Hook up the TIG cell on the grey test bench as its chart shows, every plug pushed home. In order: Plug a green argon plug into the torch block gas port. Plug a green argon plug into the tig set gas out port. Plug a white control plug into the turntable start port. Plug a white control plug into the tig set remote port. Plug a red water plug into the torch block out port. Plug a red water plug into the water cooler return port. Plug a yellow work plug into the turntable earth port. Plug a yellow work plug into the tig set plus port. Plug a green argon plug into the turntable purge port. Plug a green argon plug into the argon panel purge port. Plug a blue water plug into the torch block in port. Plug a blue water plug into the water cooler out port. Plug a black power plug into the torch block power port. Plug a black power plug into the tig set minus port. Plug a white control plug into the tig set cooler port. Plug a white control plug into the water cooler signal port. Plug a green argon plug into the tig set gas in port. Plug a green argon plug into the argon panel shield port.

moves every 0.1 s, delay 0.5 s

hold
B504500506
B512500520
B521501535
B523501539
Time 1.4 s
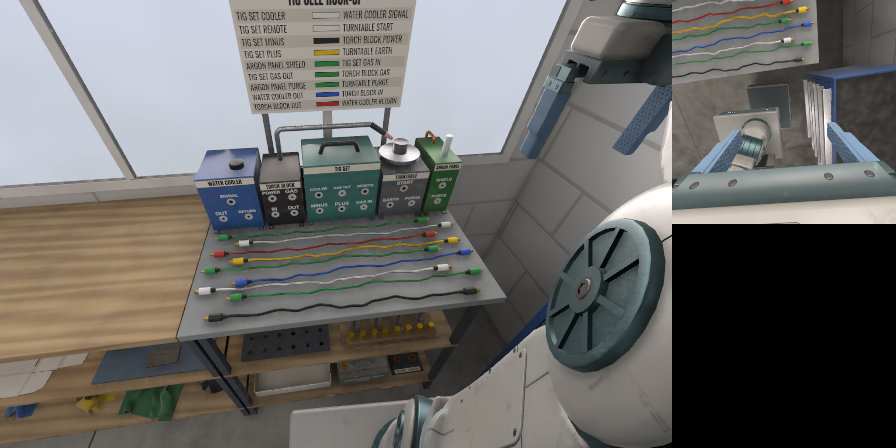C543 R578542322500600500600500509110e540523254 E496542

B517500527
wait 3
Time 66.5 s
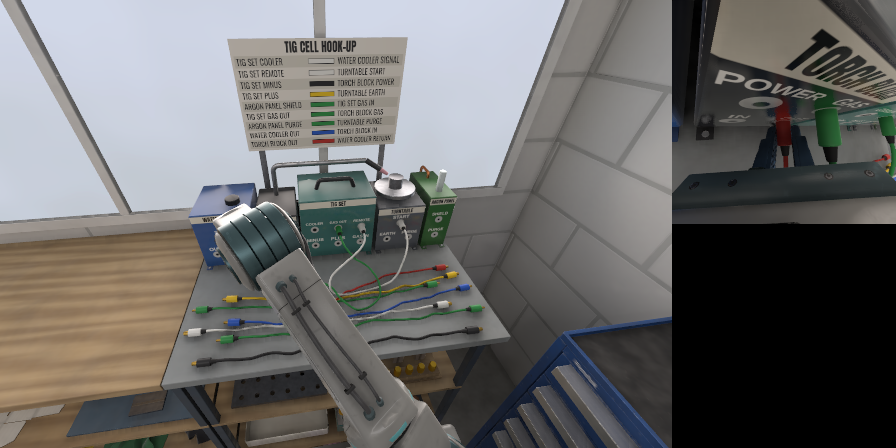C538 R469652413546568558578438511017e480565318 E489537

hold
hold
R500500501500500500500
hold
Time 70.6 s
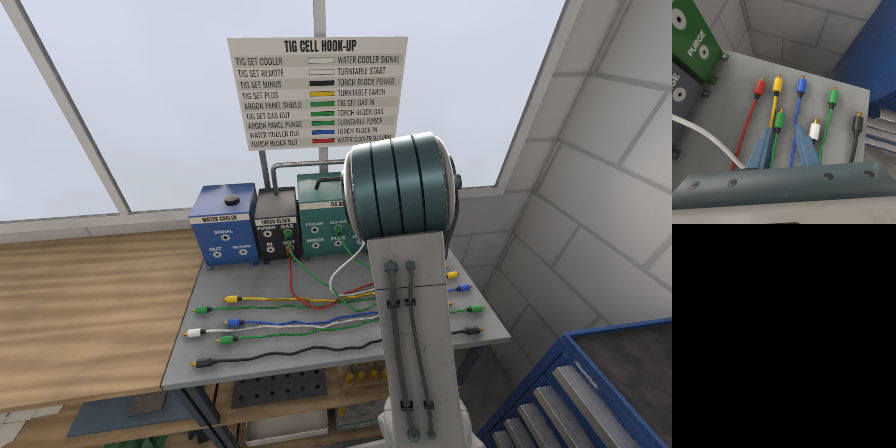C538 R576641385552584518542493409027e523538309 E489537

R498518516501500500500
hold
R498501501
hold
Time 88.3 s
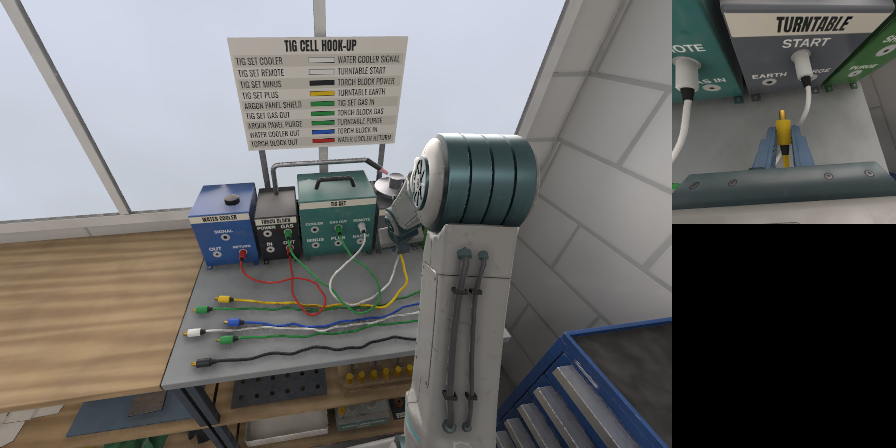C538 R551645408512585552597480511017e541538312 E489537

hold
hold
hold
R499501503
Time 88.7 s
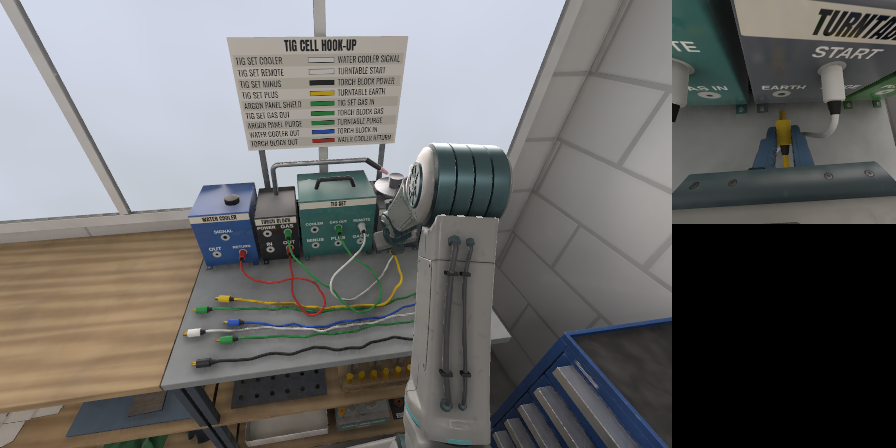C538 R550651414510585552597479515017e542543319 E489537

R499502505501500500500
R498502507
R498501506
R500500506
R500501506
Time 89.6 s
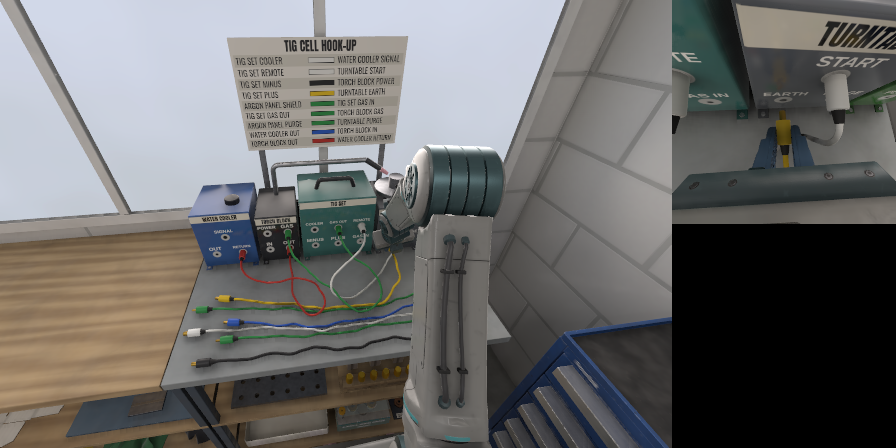C538 R549652417511584553597479514017e541544321 E489537

R499502506
R499502506
R498502506
R498501507
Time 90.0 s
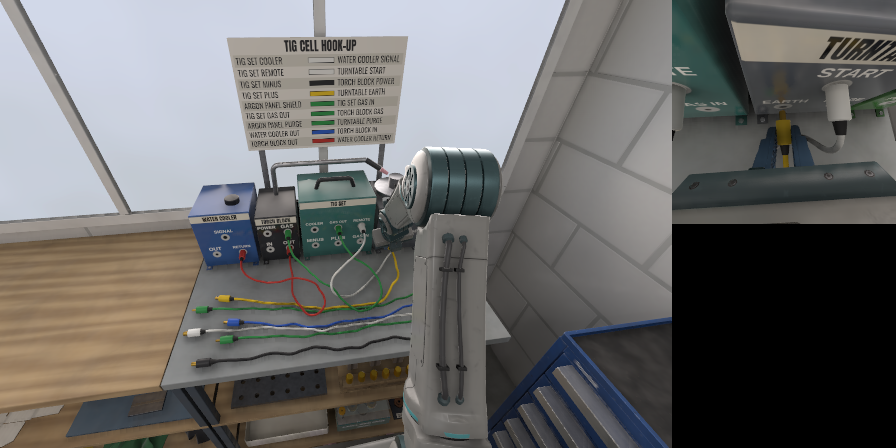C538 R549652419511584553597479514017e541545323 E489537

R498501508
R497501509501499501500
R498501508
R497501509
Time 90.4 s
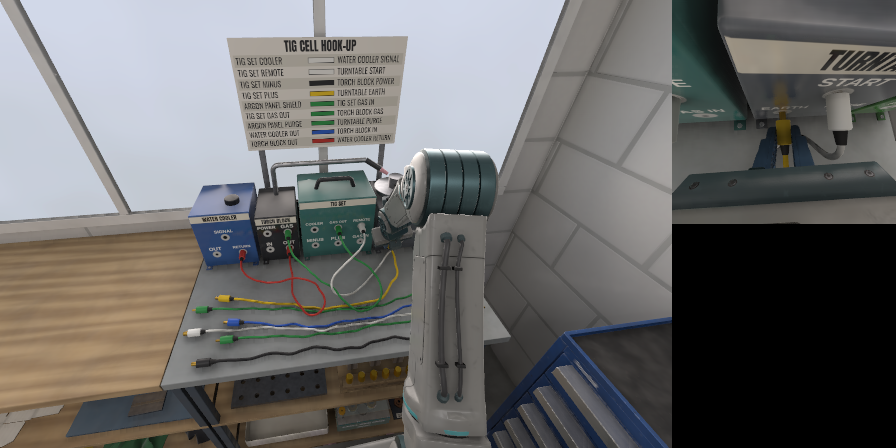C538 R549652422511585552597479514017e541546325 E489537

R497501510
R497501511
R497501511
R497501510
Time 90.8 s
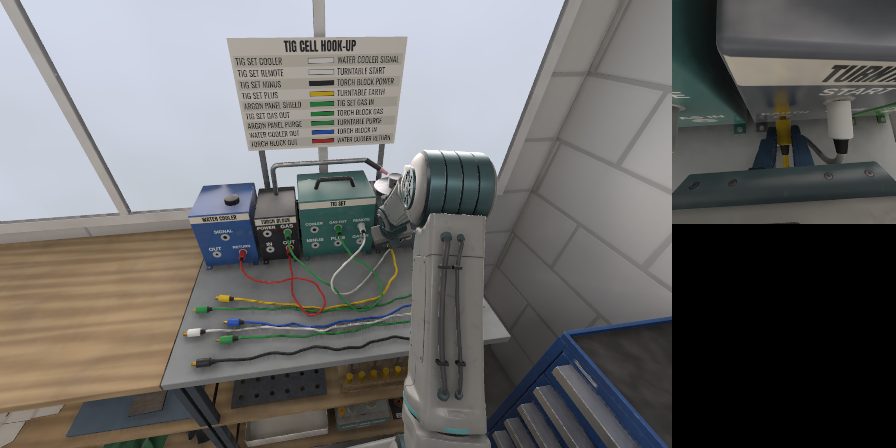C538 R549652423511585552597479514017e542547326 E489537

hold
hold
R498501506502499501512
R498499500502499501509
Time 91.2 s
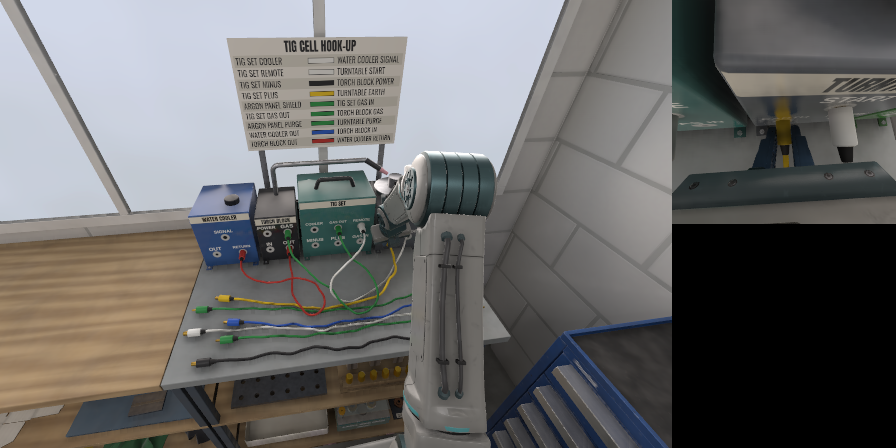C538 R549652425511585552597479514017e542548327 E489537

R497489492
R496475480
R489462470501497500500
R481459463499493501500
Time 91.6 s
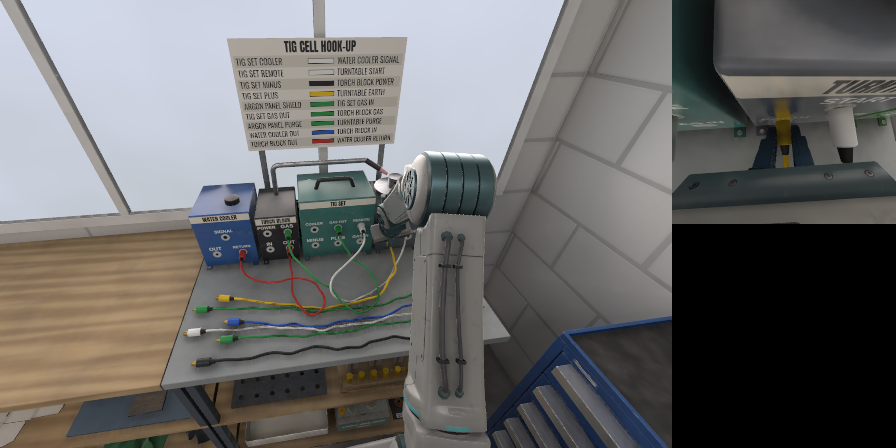C538 R548652425510585552597480515029e542548326 E489537

R468463458498487502500
R456471457497482502500
R443481462497479502500
R434489470497478503500
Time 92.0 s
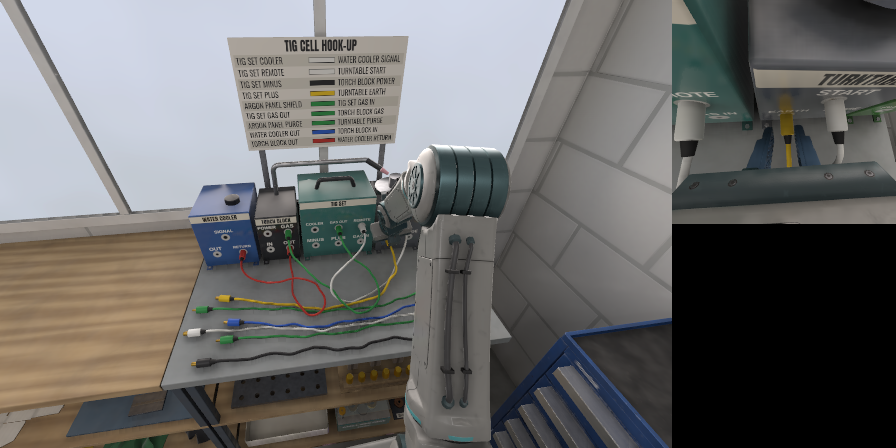C538 R546643417509584553596479516026e542541316 E489537

R429495478497478503500
R427498482497478503500
R425500484497478503500e501504513
R426500485497478503500
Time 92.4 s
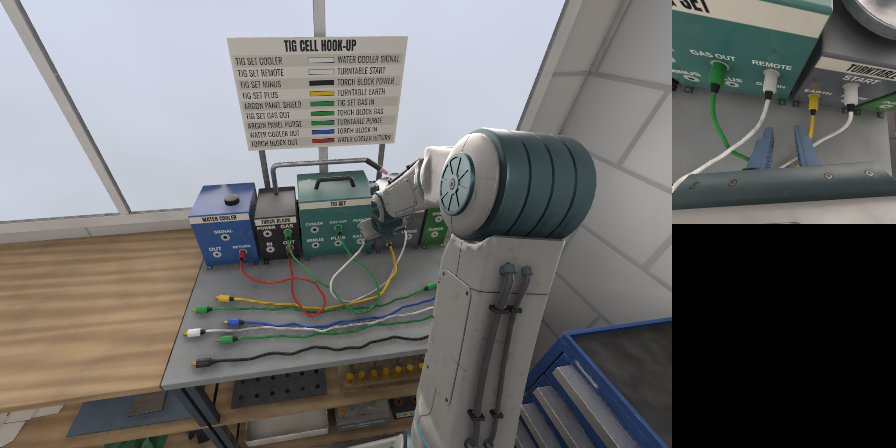C538 R529631400495586551590482539026e545532298 E489537

R427500486497478503500
R427500485497478503500
R428500484497479503500
R429500483497479503500
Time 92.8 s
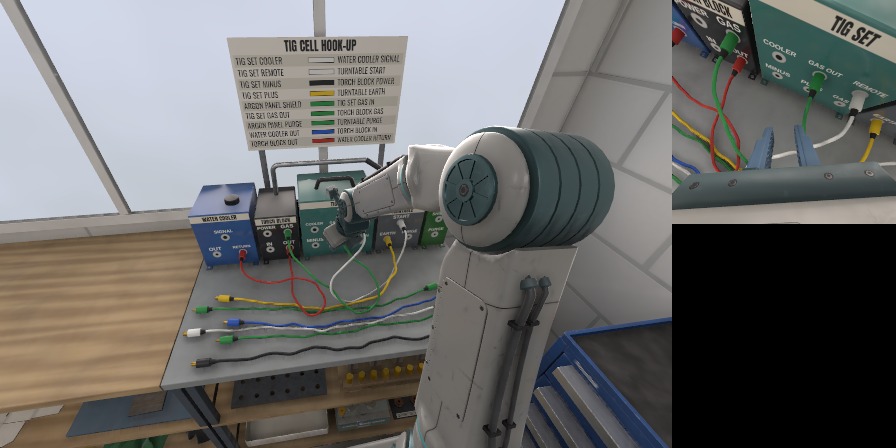C538 R499630391477587543574487566026e544532299 E489537

R430502480497478502500
R432506477498478502500
R438515471498479503500
R446525470497480503500
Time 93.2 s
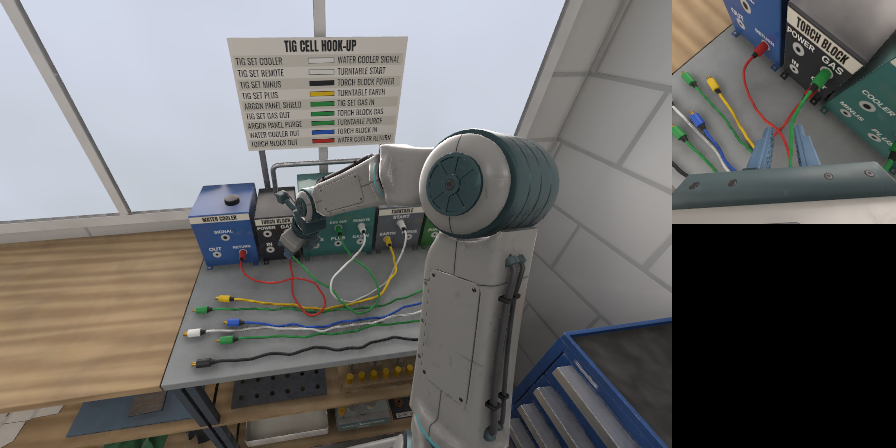C538 R468630384462588529550493586026e541536309 E489537

R462539482498485502500
R478550496499491502500
R491547504499496501500
R498535506
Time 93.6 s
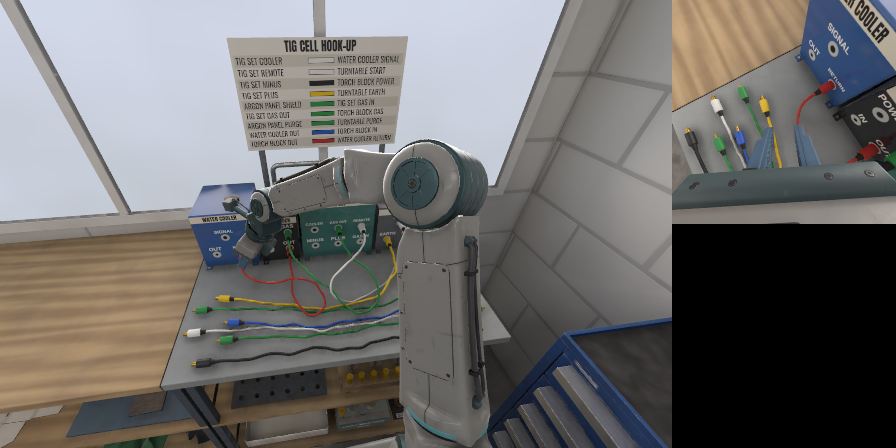C538 R440633374453587512520497598026e533545322 E489537

R500518505
R500506502
hold
hold
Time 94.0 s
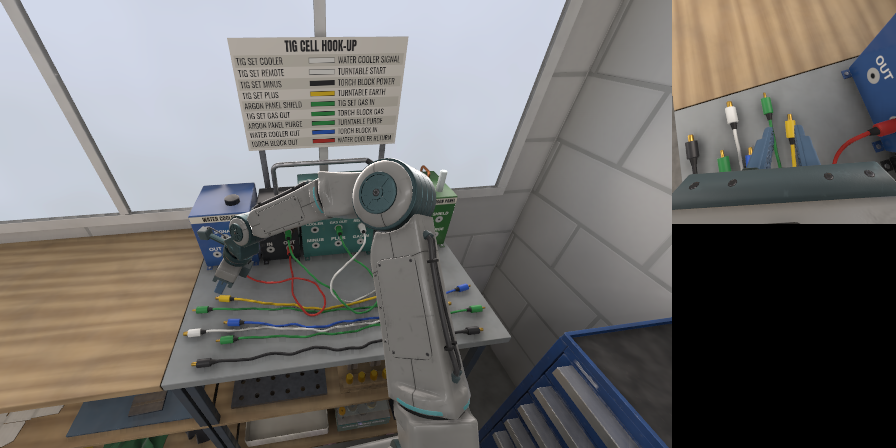C538 R428651370450587502505500600026e526557335 E489537

R499506502501500500500
R497512504
R497515503
R499514501
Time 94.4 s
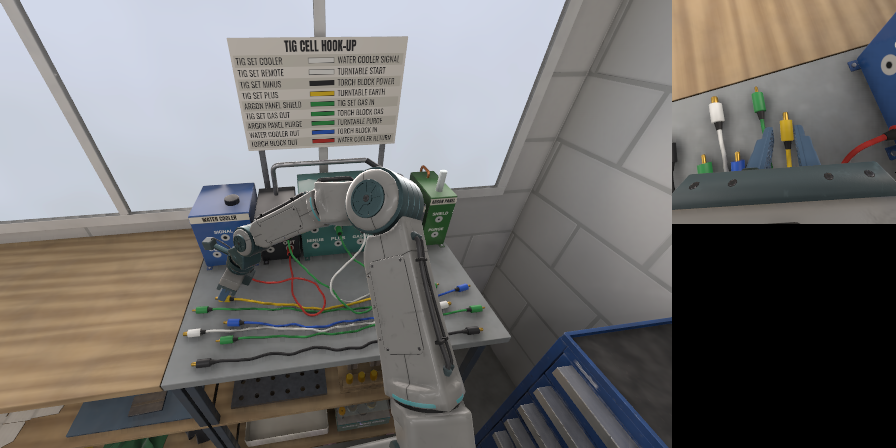C538 R428656371450587502505500600026e524560337 E489537

R501510500
R501506500
R500503500
hold
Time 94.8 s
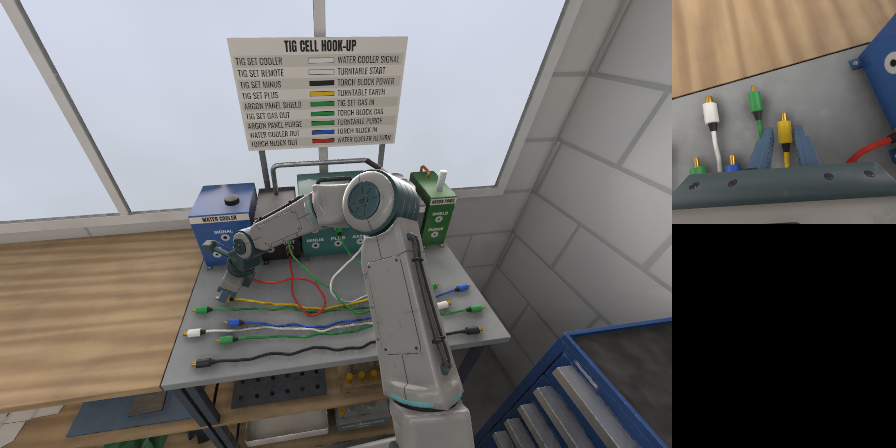C538 R427660372450587503505500600026e523562338 E489537

hold
R501500500500500500474
hold
hold
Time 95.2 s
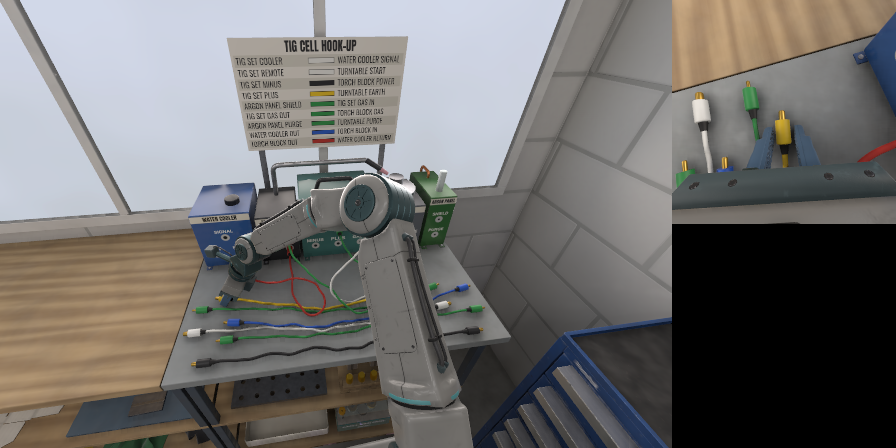C538 R427663372450587503505500600026e522564339 E489537

hold
R500500500
hold
hold
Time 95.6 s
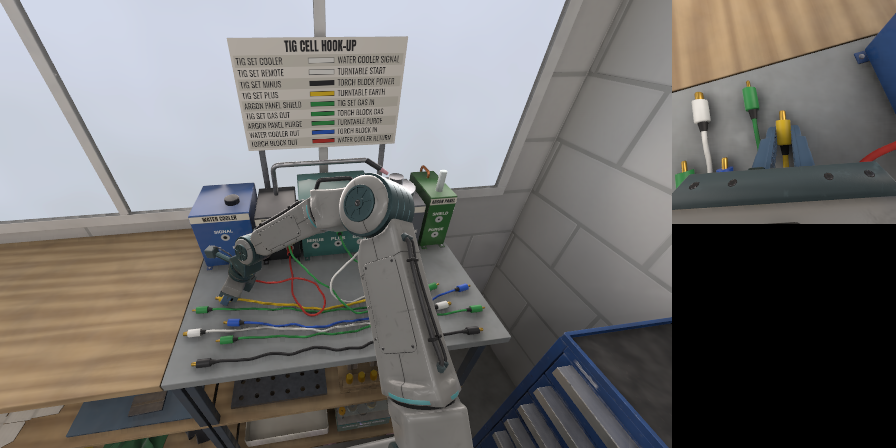C538 R427663372450587503505500600017e522564339 E489537

R504486499
R510471497
R518457493502503499500
R524451489503508497500e516459462
R529450485505514494500
R535455482507520492500
R541460482509523491500
R547464484509523491500
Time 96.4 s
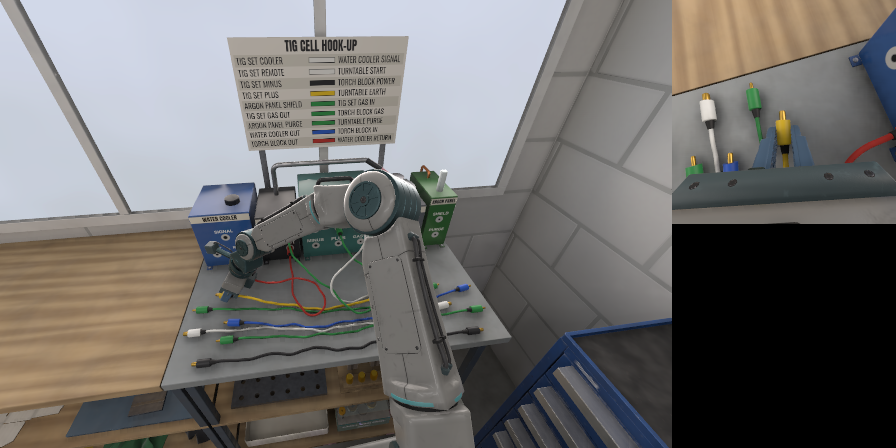C538 R431653371450587505506498600017e526556334 E489537

R555472491509523491500
R561482498509523491500
R563492507509523491500
R563501516509524491500
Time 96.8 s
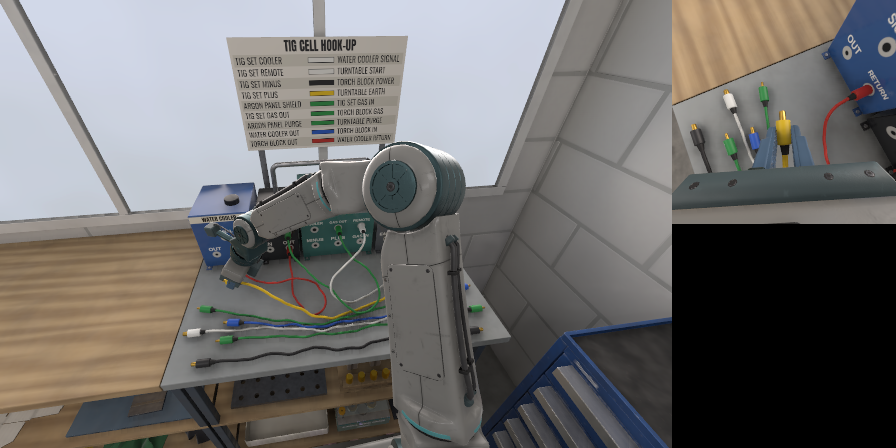C538 R443635365460589522528489595017e528535306 E489537

R558510526509524490500
R552517534509524490500
R542524542509523491500
R535528546509523491500e483518556
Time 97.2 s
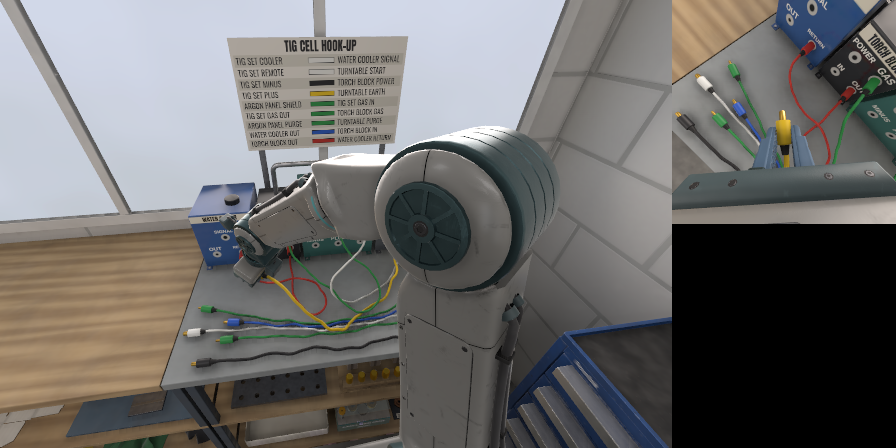C538 R467625362482588544555472579017e529527281 E489537

R530531548510523490500e479525561
R527531548510522491500
R523532547508517493500
R521531544505511495500
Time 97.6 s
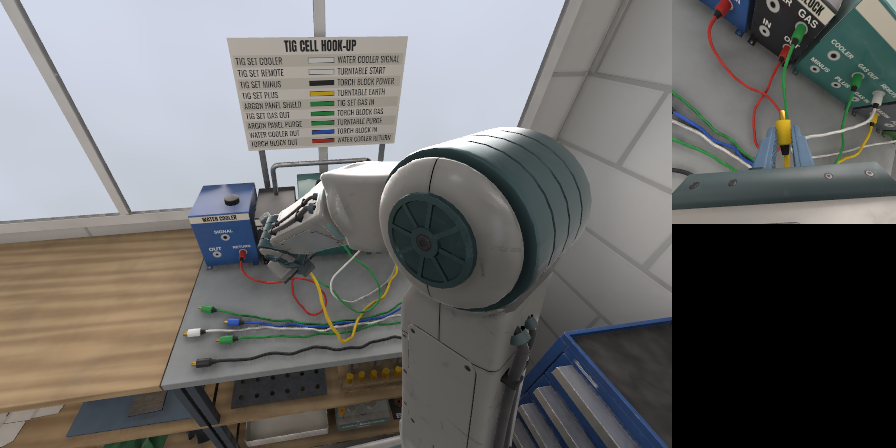C538 R492631376514581557575453547017e526529289 E489537

R517526536
R512520527501501499500
R507511515
R502505506500500500500
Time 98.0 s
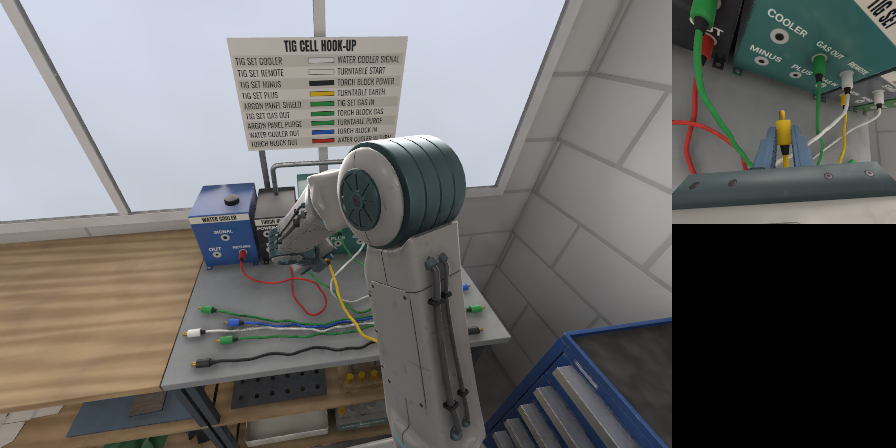C538 R502642393539571558579441519017e518541313 E489537

hold
R500500500
hold
hold
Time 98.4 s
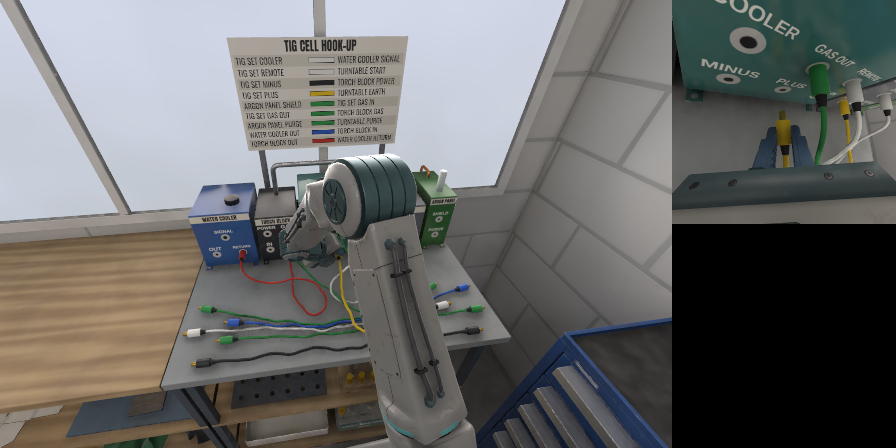C538 R508652408545568558578438512017e516549323 E489537

hold
R501500503
R501499505501499500500
R501499506
R500499506501499500500
R500500506
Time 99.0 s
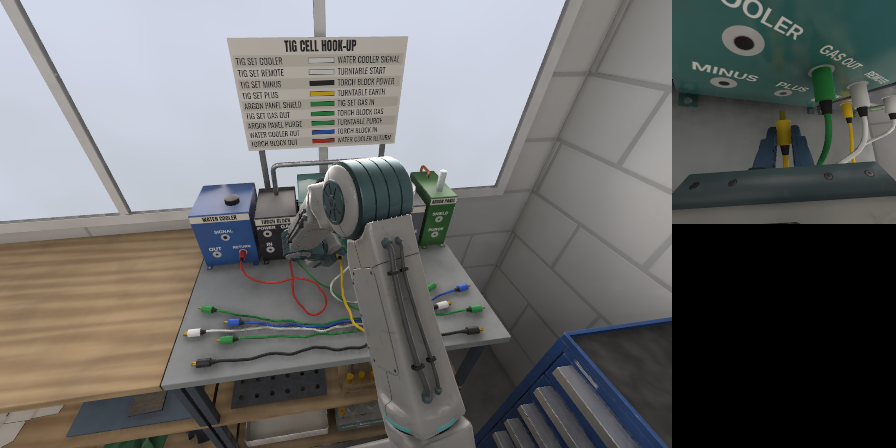C538 R508652408545568557578438512017e516549324 E489537

R500500506
R500501506
R500502506
R501502506
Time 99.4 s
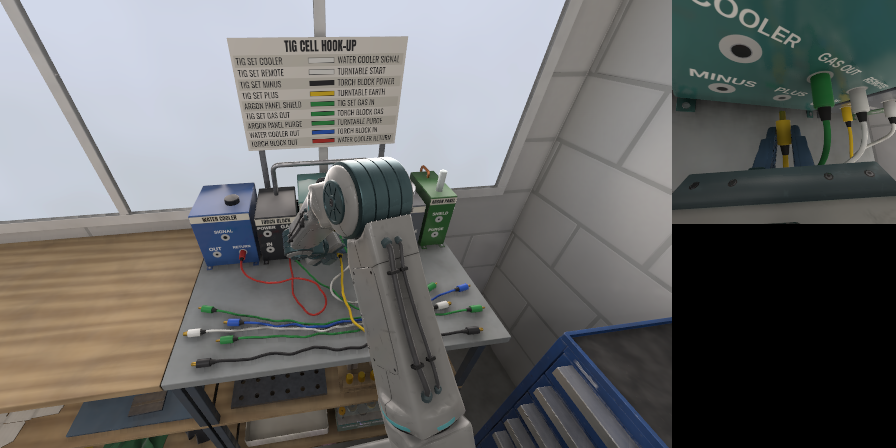C538 R509651410545568559578438512017e516550324 E489537

R501502505
R501501505
R500500506
R500500506
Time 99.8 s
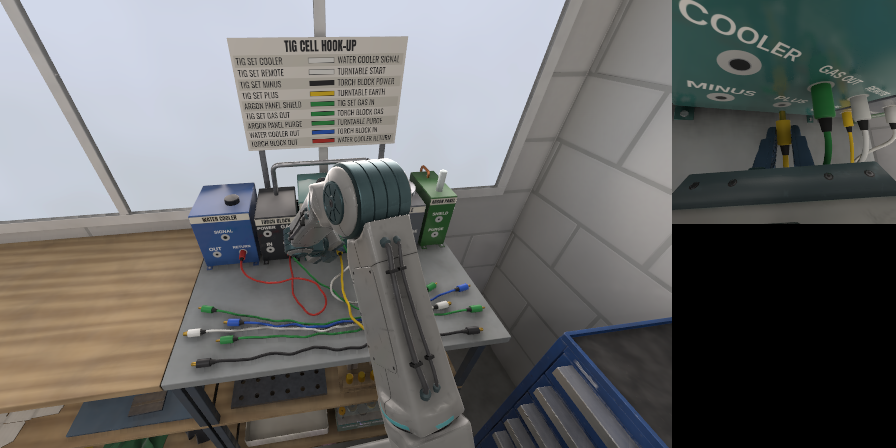C538 R508652413545567559578438512017e515551326 E489537

R499500506
R499500506
R498500508
R498500507
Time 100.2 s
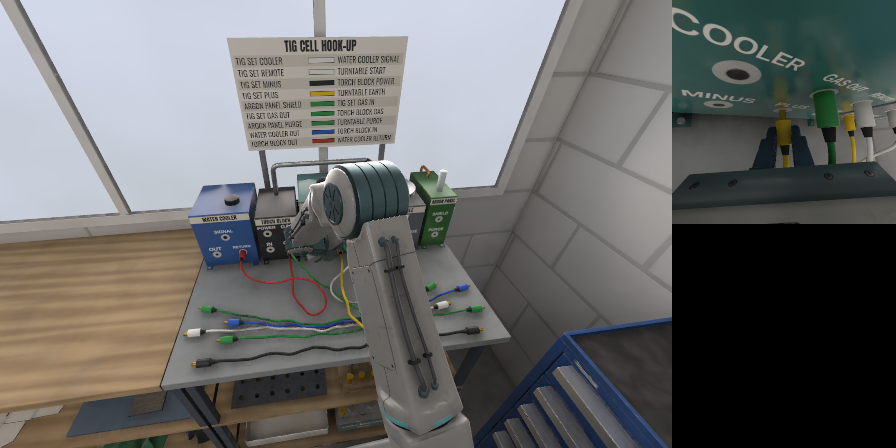C538 R509652415545567559578438512017e515552327 E489537

R498500508
R498500509
R498500510
R499500509
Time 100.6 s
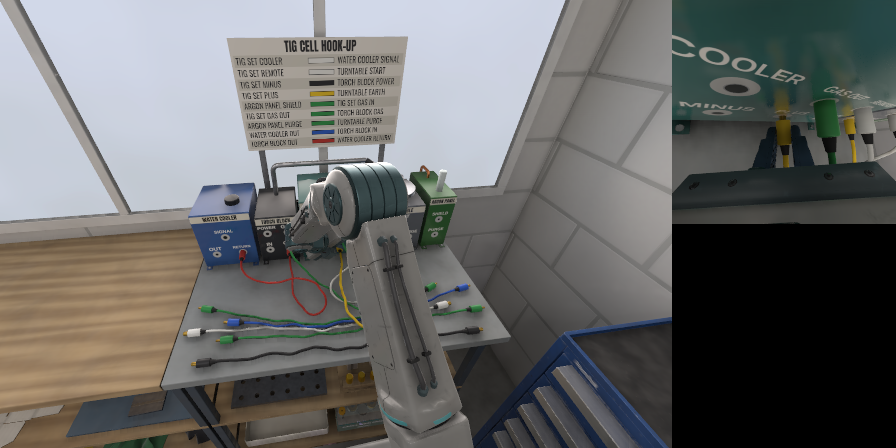C538 R508652417545568558578438512017e515553328 E489537

R499500509
R498500510
hold
R500501502500500500500
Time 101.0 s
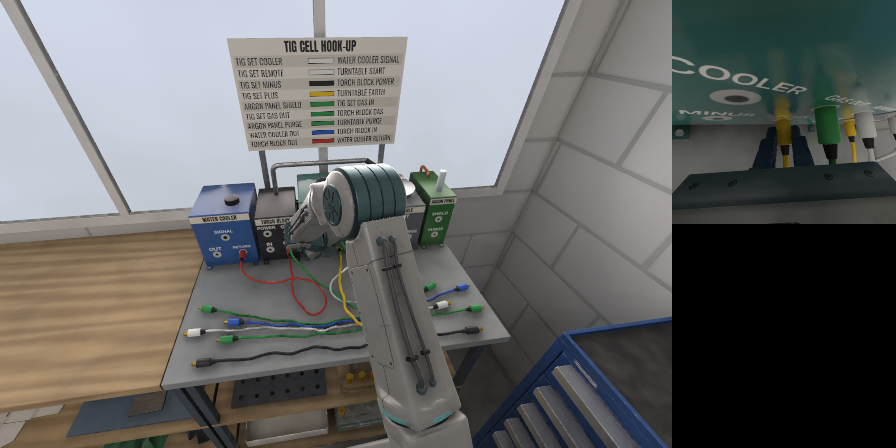C538 R508652418545568558578438511017e515554329 E489537

R500501502501499501500
hold
hold
hold
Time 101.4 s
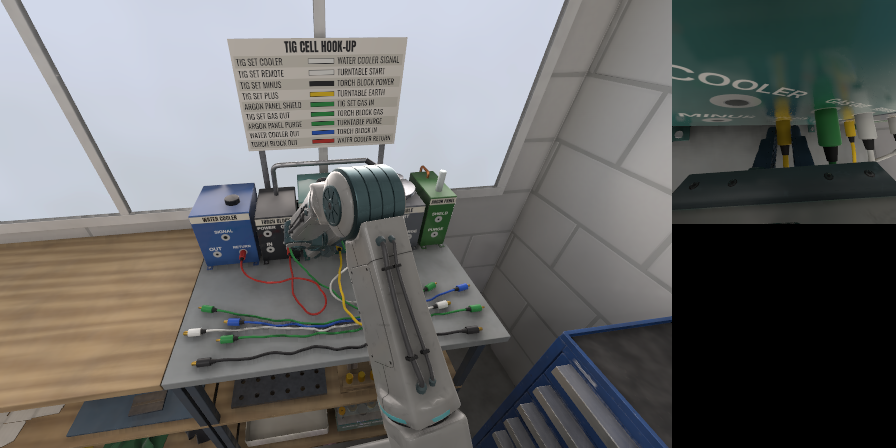C538 R508652419546568557578438511017e515554330 E489537

hold
R500500501
hold
hold
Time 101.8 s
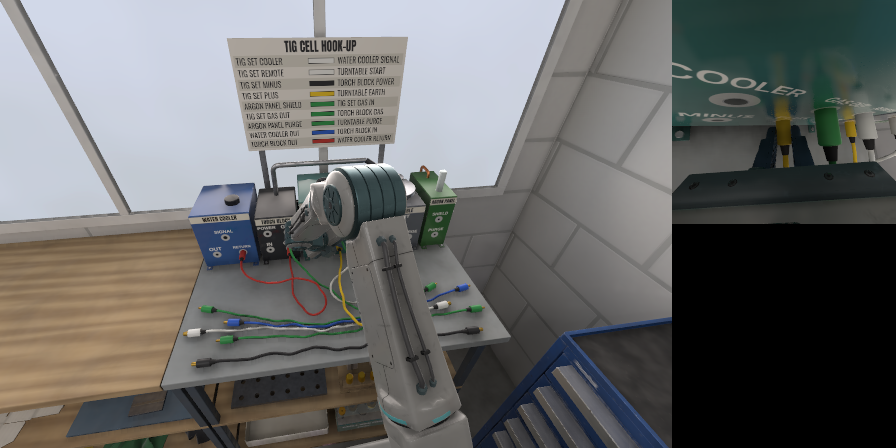C538 R508652418545568558578439511017e515554329 E489537

R500500500500500500500
hold
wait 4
R500500500500500500512
hold
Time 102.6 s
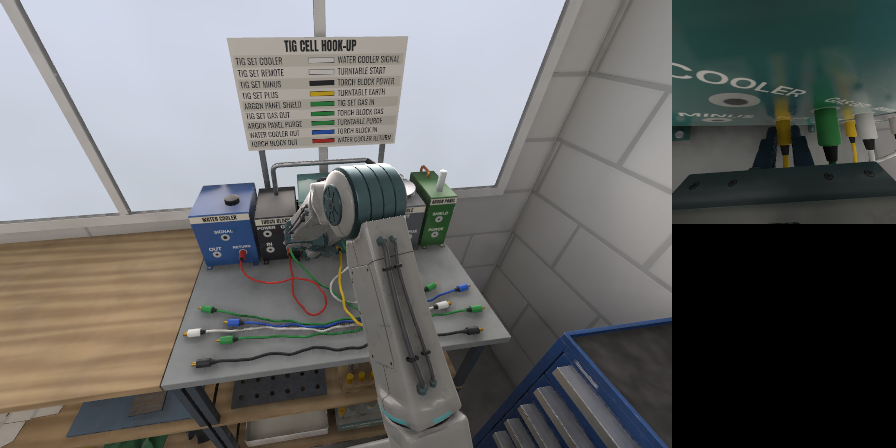C538 R508652418545568558578439511017e515553329 E489537

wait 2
R498495495501499500497
R492485487
R492476473501501502500
R497473458501505505500
R508476447501509508500
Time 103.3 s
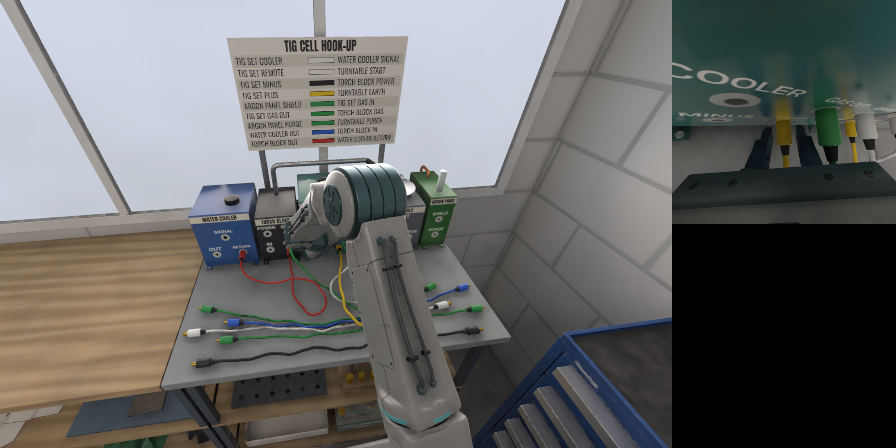C538 R508652418545568558578439511029e515553329 E489537

R521484442502513512500
R536491445502515514500
R547496451502516515500
R555499462502516515500
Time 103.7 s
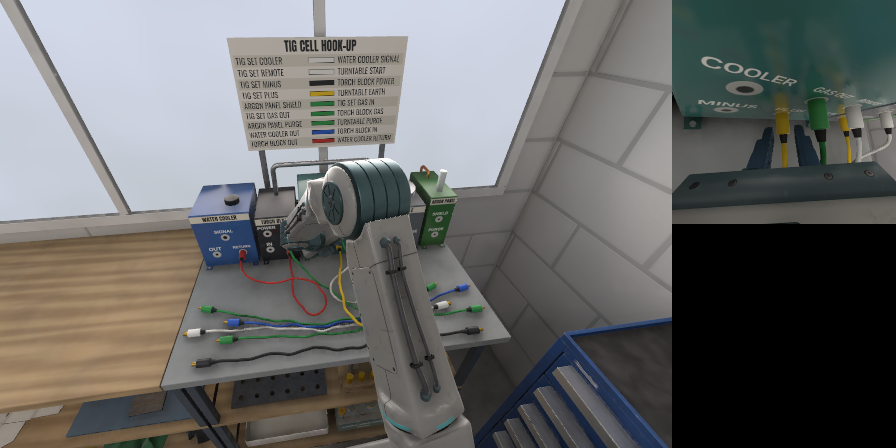C538 R506644407544569558580441509026e517545319 E489537

R562500477502516516500
R566501491502516516500
R567502502503516515500
R566503508503516515500
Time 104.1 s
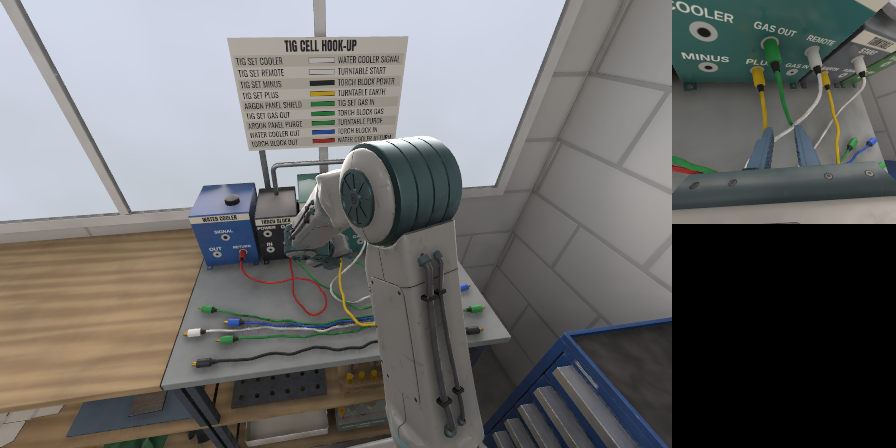C538 R517639387541574553589455493026e525533300 E489537

R566505510503516515500
R561514511502514513500
R550526510502510510500
R533533507501506506500
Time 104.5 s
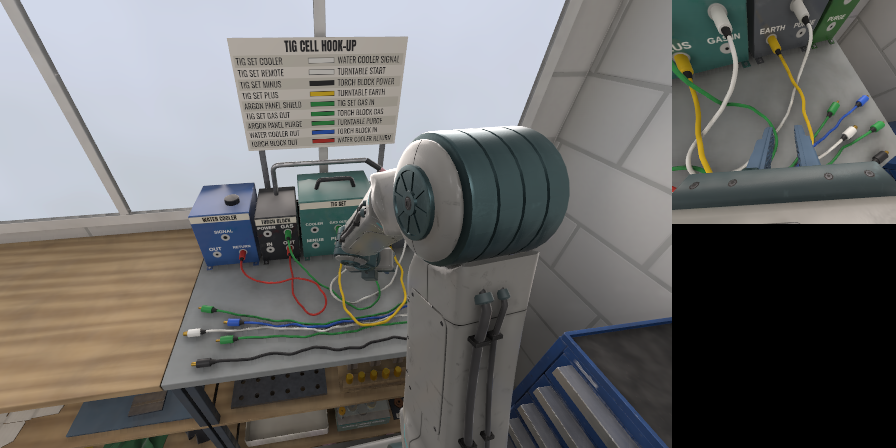C538 R543639379535581547593477471026e535529291 E489537

R516533503
R504524500
R499511500
hold
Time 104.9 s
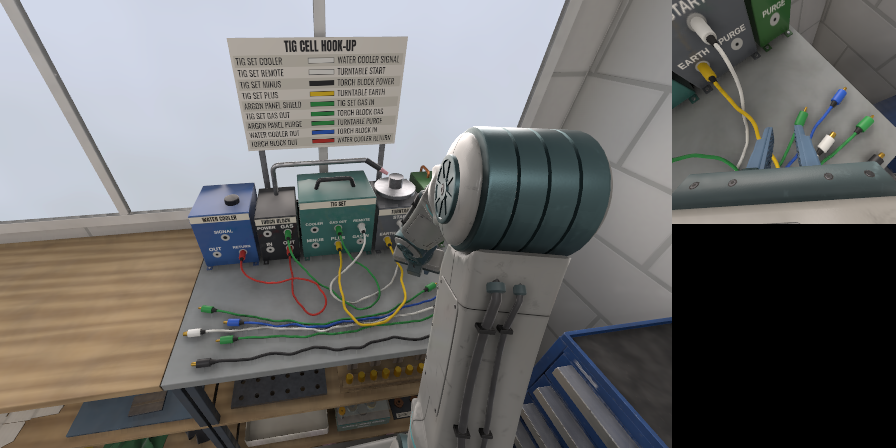C538 R569644383527586543587497451026e544532299 E489537

hold
hold
hold
hold
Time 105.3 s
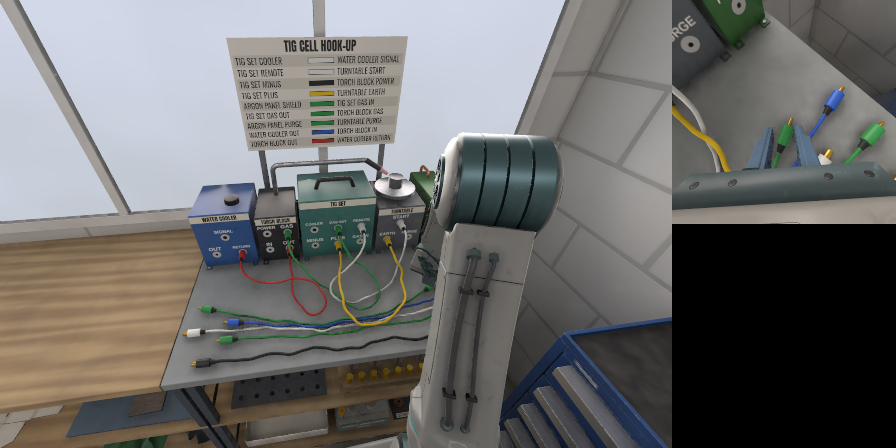C538 R576656385526587543585500448026e543536308 E489537

R499501500
hold
hold
hold
R501500500500507500500e495501503
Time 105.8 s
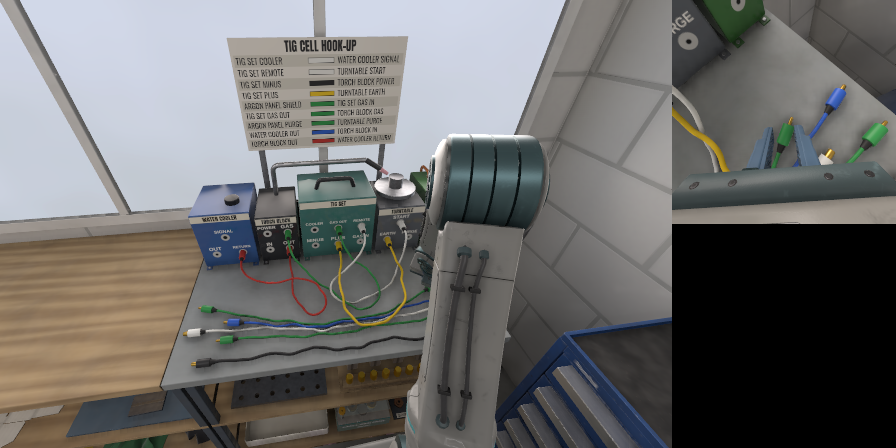C538 R576656385526587543585500448026e543536309 E489537

R501501501500514500500
R500502501500517500500
R500502500500517500500
R501502499500518500500
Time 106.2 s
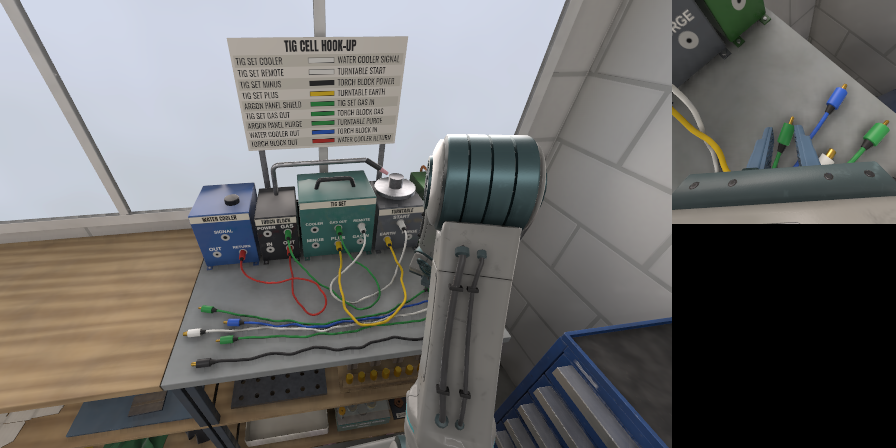C538 R575656385526587543585500448026e542536309 E489537

R501503499500517499500e493505508
R500504500500513499500
R501506499500509500500
R500510499500505500500
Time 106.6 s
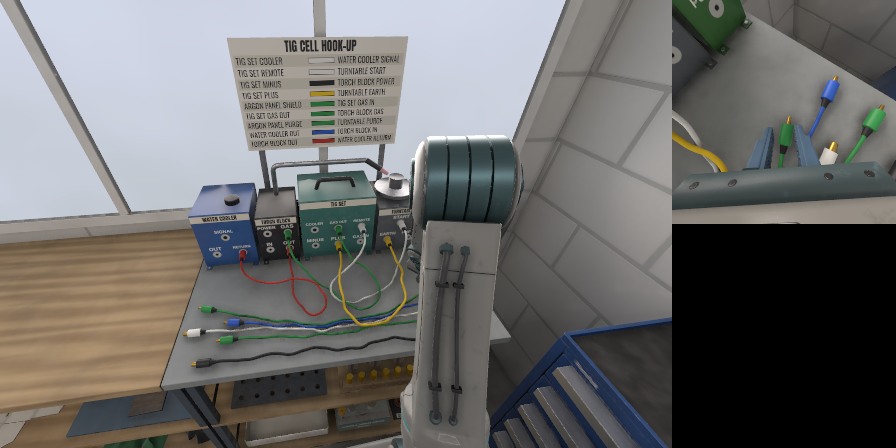C538 R576657385534587536572501430026e537538312 E489537

R500513500
R500510500
R500505500
R500502500
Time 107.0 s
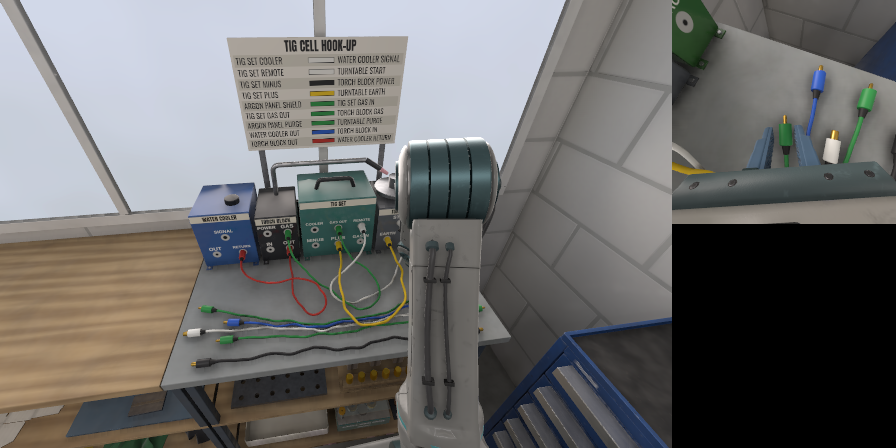C538 R576659384541587528555500417026e535540315 E489537

hold
hold
hold
R500500500500500500474
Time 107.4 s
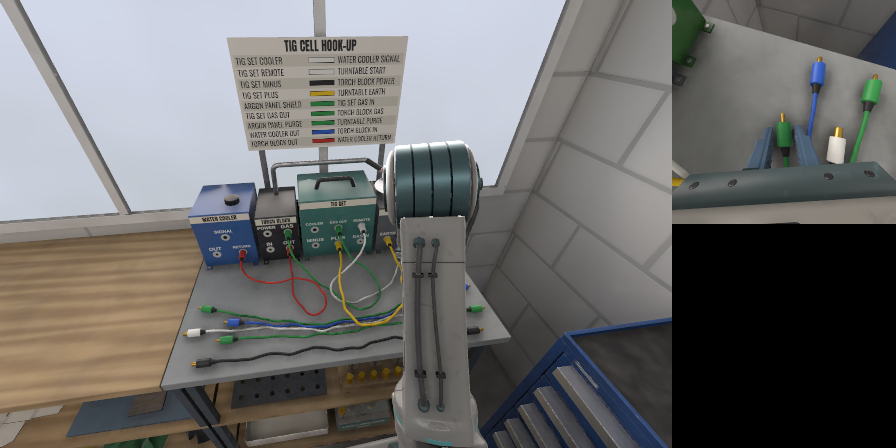C538 R576662385542586528555500416026e533542318 E489537

hold
hold
hold
hold
hold
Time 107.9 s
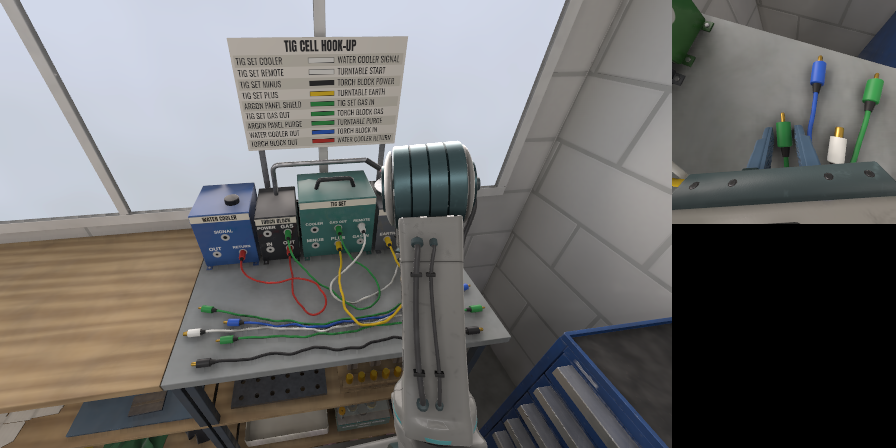C538 R576663385542586528555500417024e532542319 E489537

R498486499
R495473499500499500500
R494466500500494501500
R494468504501488503500
R496472509501482504500
R498477513502478504500
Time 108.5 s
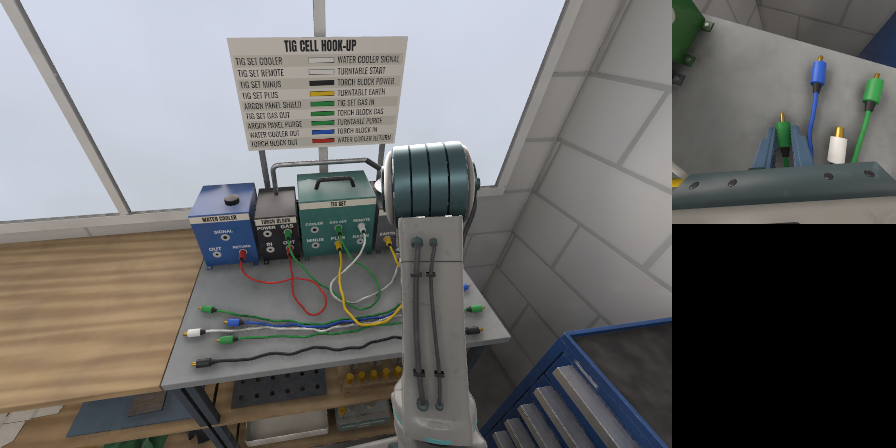C538 R576661384542586528555500417017e533541317 E489537

R499482518502476505500
R501485521502475505500
R502488523502475505500e539504495
R502492525503475505500e544509498
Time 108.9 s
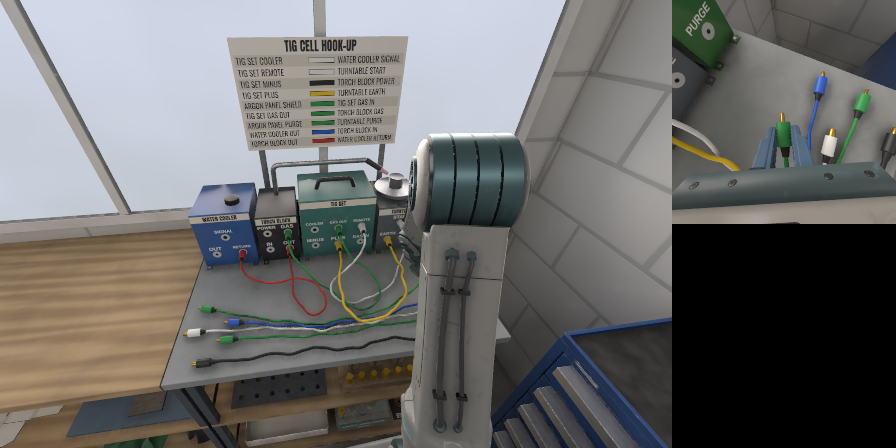C538 R573648386534587535568503427017e540534305 E489537

R501497526503475505500e552516501
R502501525503475505500
R499506523503475505500
R496510523502476504500
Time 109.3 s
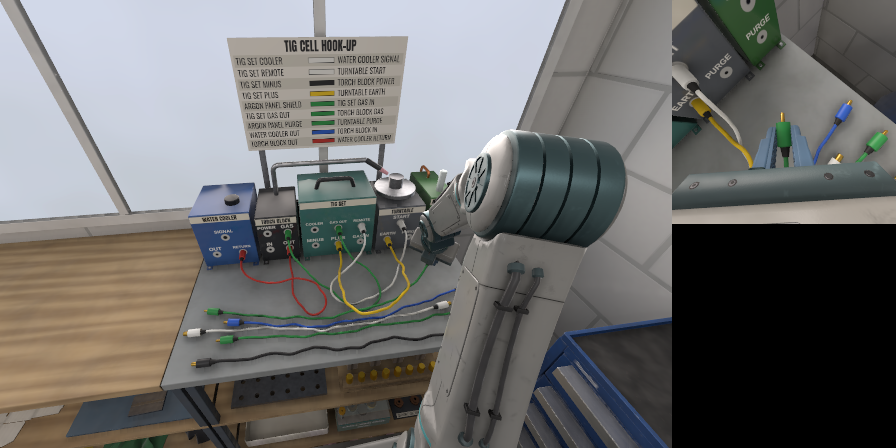C538 R573641394514588545589509455017e554534301 E489537

R493515523502479504500
R492519523502483503500
R492520522501490502500
R493519519
